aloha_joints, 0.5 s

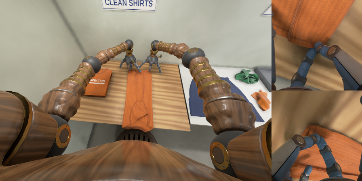R joints 9 81 -116 41 109 -71 -137, 838 -94 845, -12 4 -99, -97 22 13, 0, tips 0 -4 178, 118 0 176, 1 9 180, -125 0 173. L joints 16 68 -84 48 73 -86 19, 828 135 845, -12 1 -99, -97 23 12, 0, tips 0 6 181, 124 0 174, 0 -13 181, -120 0 175. Torso joints 401. Base. Head 5 60. Camera 107 6 1629, 49 4 -87, 9 -100 0
[0.280, 1.191, -1.463, 0.836, 1.270, -1.496, 0.332, 0.00, 0.000, 0.006, 0.181, 0.124, 0.000, 0.174, 0.000, -0.013, 0.181, -0.120, 0.000, 0.175, 0.151, 1.409, -2.023, 0.718, 1.909, -1.235, -2.396, 0.00, 0.000, -0.004, 0.178, 0.118, 0.000, 0.176, 0.001, 0.009, 0.180, -0.125, 0.000, 0.173, 0.401, 0.000, 0.000, 0.000, 0.086, 1.047]

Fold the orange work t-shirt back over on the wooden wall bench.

[0.347, 1.212, -1.474, 0.955, 1.298, -1.514, 0.376, 0.00, 0.000, -0.022, 0.162, 0.130, 0.000, 0.170, 0.000, 0.026, 0.152, -0.115, 0.000, 0.177, 0.219, 1.466, -2.019, 0.869, 1.888, -1.217, -2.319, 0.00, 0.000, -0.002, 0.176, 0.123, 0.000, 0.174, 0.000, -0.001, 0.175, -0.126, 0.000, 0.172, 0.401, 0.000, 0.000, 0.000, 0.085, 1.047]
